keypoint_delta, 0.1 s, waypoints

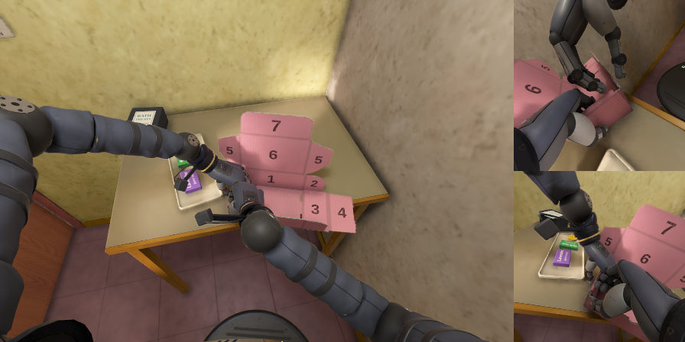R -65 550 305, -32 93 18, 4 -18 98, 21, tips 15 29 124, 21 65 125, 4 65 125, -13 65 121, -27 67 109. L -65 618 377, 9 100 -1, -98 10 18, 16, tips 15 -33 123, 21 -65 125, 4 -64 124, -13 -63 121, -28 -64 109. Base. Head 3 52. Camera 1443, 0 79 61, 100 0 0

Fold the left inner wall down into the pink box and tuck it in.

R500522501499501496501500505t500500500i500501500m500500500r500500500l500500500 L498503501511498498485501503t499500500i500505499m500502499r500502499l500500500 B500500500 E498500
